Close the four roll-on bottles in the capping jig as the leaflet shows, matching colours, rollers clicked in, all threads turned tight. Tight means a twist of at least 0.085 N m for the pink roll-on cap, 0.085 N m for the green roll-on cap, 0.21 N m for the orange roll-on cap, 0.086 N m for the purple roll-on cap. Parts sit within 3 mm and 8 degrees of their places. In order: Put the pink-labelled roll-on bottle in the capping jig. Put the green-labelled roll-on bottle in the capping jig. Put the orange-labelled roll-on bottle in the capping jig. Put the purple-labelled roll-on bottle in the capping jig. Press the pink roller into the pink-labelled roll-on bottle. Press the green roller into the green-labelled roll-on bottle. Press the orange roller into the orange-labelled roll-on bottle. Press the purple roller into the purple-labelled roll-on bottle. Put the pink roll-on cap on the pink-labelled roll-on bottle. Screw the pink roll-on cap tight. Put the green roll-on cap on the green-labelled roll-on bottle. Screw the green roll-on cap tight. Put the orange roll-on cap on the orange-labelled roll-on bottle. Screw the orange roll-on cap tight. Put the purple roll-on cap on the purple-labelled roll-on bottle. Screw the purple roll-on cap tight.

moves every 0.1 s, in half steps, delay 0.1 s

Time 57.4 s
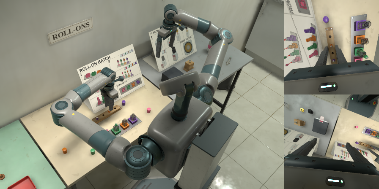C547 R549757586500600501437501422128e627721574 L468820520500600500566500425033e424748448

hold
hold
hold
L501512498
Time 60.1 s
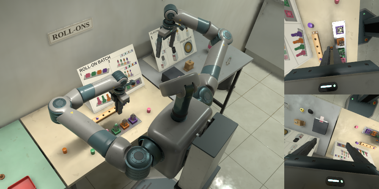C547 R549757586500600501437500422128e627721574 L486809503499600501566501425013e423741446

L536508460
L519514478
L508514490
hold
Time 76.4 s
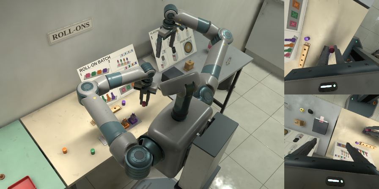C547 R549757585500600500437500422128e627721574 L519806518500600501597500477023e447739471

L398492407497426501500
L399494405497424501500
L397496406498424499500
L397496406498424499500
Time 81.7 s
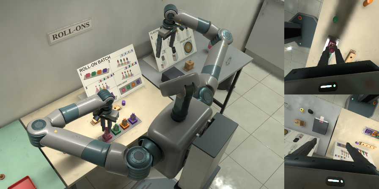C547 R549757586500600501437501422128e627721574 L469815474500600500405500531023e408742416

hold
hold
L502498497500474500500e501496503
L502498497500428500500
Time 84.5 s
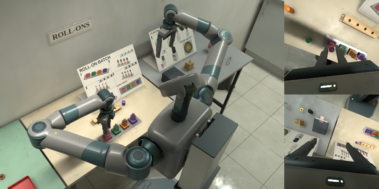C547 R549757586500600501437500422128e627721574 L469815474500600500521500598033e408746416

hold
hold
hold
L501500498500522500500
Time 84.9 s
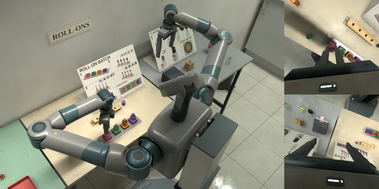C547 R549757586500600501437501422128e627721574 L469815474500600500510500599023e408746416

L501500498502566501500
L501500498502610501500e500496500
L499500497502636501500
L499500497500644500500
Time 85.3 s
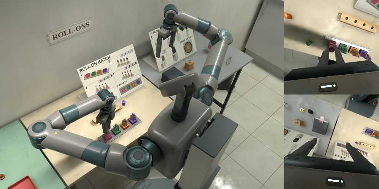C547 R549757585500600501437501422128e627721574 L469815474500600500548500588023e408746416

L499500497500646500500
L501500498500648500500e501494503
L501500498502648501500
L501500498502648501500
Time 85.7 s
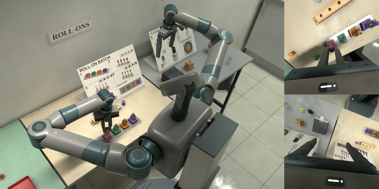C547 R549757586500600500437501422128e627721574 L469815474500600500597500523023e408745416

L501500498500648500500
L501500498500648500500e498494499
L501500498500648500500
L501500498500648500500
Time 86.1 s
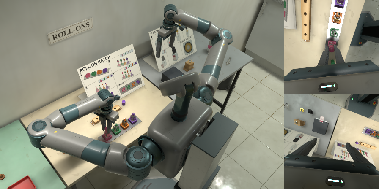C547 R549757586500600501437501422128e627721574 L469815474500600500581500442023e408744416

L501502498500648500500
L501502498500648500500e498498499
L501502498501648498500
L501502498501648498500
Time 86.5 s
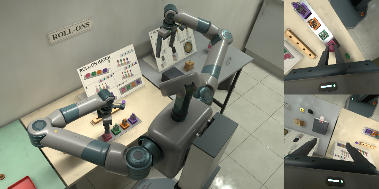C547 R549757585500600501437501422128e627721574 L469815474500600500510500400023e408744416

L501502498500648500500
L501502498500648500500e500498500
L501502498500648500500
L501502498500648500500
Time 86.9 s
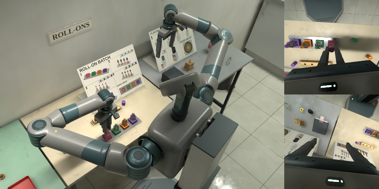C547 R549757586500600501437501422128e627721574 L469815474500600500431500427023e408743416

L501502498500626500500e498498499
L499502497500582500500
hold
hold
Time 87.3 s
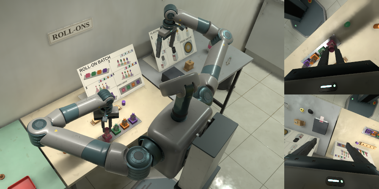C547 R549757585500600501437501422128e627721574 L469815474500600500401500484023e408742416

hold
hold
L499500497502500501510
hold
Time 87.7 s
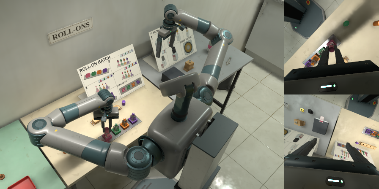C547 R549757586500600501437501422128e627721574 L469815474500600500401500487024e408742416

L502500497
hold
L502498497501494498500
L501498498501456498500
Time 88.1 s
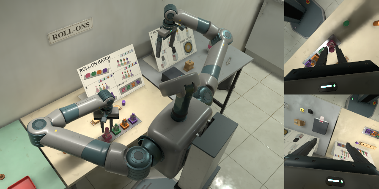C547 R549757586500600501437501422128e627721574 L469815474499600500401500487033e408742416

L499498497501410498500
L499500497500374500500e501504503
L499500497500360500500
L501498498500354500500
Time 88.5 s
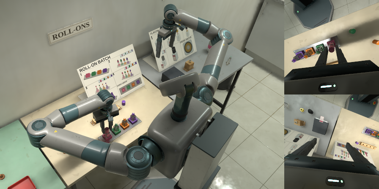C547 R549757586500600501437501422128e627721574 L469815474500600500419500441033e408743416

L501498498500352500500e499504502
L501498498501352498500
L499498497501352498500
L499498497501352498500e499502497
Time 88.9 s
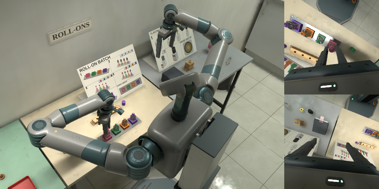C547 R549757586500600500437500422128e627721574 L469815475500600500491500400033e408744416

L500498496500352500500
L501498498500352500500
L501498498500352500500
L501498498500352500500
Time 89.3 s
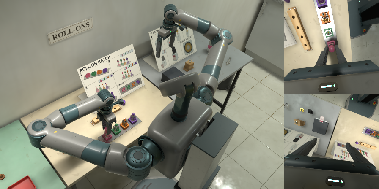C547 R549757586500600501437501422128e627721574 L469815474500600500569500427033e408744416

L499498497500352500500e500504500
L500500496500354500500
L502500497500354500500
L502500497500352500500
